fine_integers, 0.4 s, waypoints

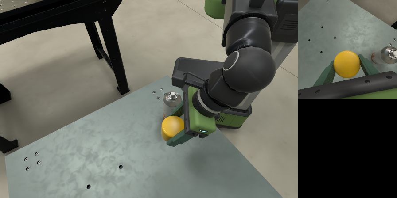R 189 716 193, 42 7 -91, 16 -99 0, 64. Camera 177 930 639, 18 -55 -82, -97 -24 -6
18903,71598,19287,-30238,-2358,-6694,6419

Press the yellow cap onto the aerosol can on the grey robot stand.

20507,61279,19273,-30472,-1423,-6773,5424
